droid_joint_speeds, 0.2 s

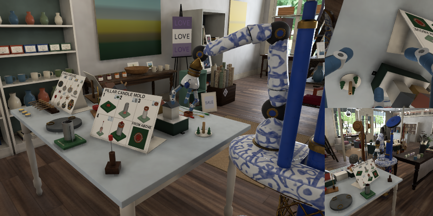R joints -12 -1 23 112 1 52 36, 402 241 246, 23 17 -96, 97 -4 23, 89, tips 0 -53 146, 45 26 147, -46 26 146. Torso joints 495. Base. Camera -335 1069 586, 70 -65 -31, -68 -73 -1

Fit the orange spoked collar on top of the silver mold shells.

[0.01, -0.02, -0.01, 0.02, 0.02, 0.00, -0.03, 0.37, 0.000, 0.000, 0.000, 0.000, 0.000, 0.000, 0.000, 0.000, 0.000, 0.000, 0.024, -0.195, 0.00]
